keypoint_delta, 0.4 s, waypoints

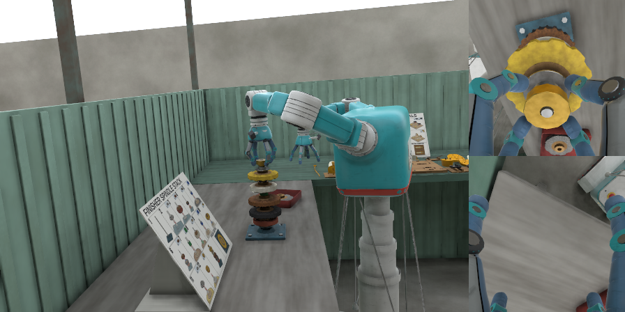R 331 410 2105, -1 100 0, -43 0 -90, 126, tips 0 -73 123, 73 0 123, 0 72 123, -72 0 123. L 77 276 1441, 1 100 0, -91 1 -41, 49, tips 0 31 123, 31 0 123, 0 -31 123, -32 0 123. Base. Camera 1324, -1 17 99, 100 7 0

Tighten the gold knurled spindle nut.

R500500500t500500500i499500500m500500500r500500500 L500499501548499454450501542t500500500i500500500m500500500r500500500 B500500500
